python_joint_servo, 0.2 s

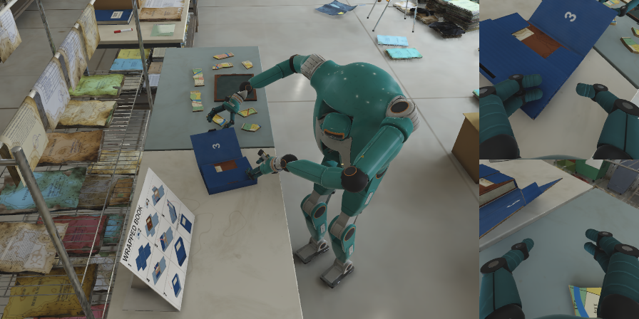R joints -32 53 27 110 93 -23 44, 347 -544 61, 85 9 -51, 18 -97 14, 80, tips 0 -49 145, 12 48 147, -12 48 147. L joints 83 29 -89 97 -130 19 -56, 411 -188 52, 12 -81 -57, -96 -25 15, 47, tips 0 33 129, 12 -31 130, -12 -31 130. Torso joints 460. Base. Camera 1323 889 1277, -47 -61 -64, -79 62 -1
right.servo_j([-0.566, 0.918, 0.472, 1.928, 1.625, -0.409, 0.769])
right.gripper.move(0.080)
right.move_thumb(0.000, -0.049, 0.145)
right.move_index(0.012, 0.048, 0.147)
right.move_middle(-0.012, 0.048, 0.147)
left.servo_j([1.441, 0.500, -1.546, 1.690, -2.277, 0.335, -0.970])
left.gripper.move(0.047)
left.move_thumb(0.000, 0.033, 0.129)
left.move_index(0.012, -0.031, 0.130)
left.move_middle(-0.012, -0.031, 0.130)
torso.move(0.460)
base.move(0.000, 0.000, 0.000)

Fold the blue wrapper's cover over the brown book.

right.servo_j([-0.467, 0.767, 0.485, 1.829, 1.761, -0.543, 0.400])
left.servo_j([1.442, 0.494, -1.560, 1.672, -2.259, 0.320, -0.974])
left.gripper.move(0.051)
left.move_thumb(0.000, 0.032, 0.130)
left.move_index(0.012, -0.031, 0.131)
left.move_middle(-0.012, -0.039, 0.133)
